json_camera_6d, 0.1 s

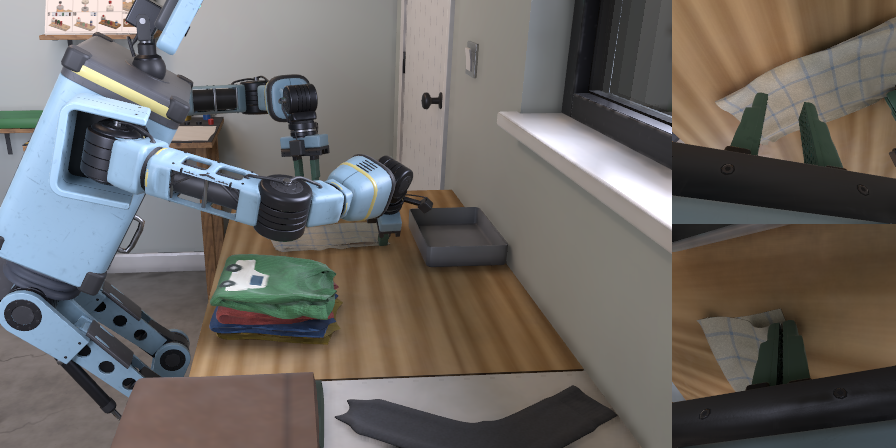R 111 36 1532, -3 65 76, 11 76 -65, 2. L -68 -97 1606, 9 98 20, 88 2 -48, 31. Base. Camera 602, 0 -93 -36
{"right": {"position": [0.111, 0.036, 1.532], "rotation": [0.994, -0.064, 0.094, 0.110, 0.755, -0.646], "gripper": 0.002}, "left": {"position": [-0.068, -0.097, 1.606], "rotation": [0.474, -0.215, 0.854, 0.876, 0.018, -0.482], "gripper": 0.031}, "base": [0.000, 0.000, 0.000]}

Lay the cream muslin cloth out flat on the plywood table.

{"right": {"position": [0.111, 0.034, 1.532], "rotation": [0.993, -0.066, 0.093, 0.111, 0.754, -0.647], "gripper": 0.000}, "left": {"position": [-0.068, -0.097, 1.606], "rotation": [0.474, -0.216, 0.854, 0.876, 0.018, -0.482], "gripper": 0.031}, "base": [0.000, 0.000, 0.000]}
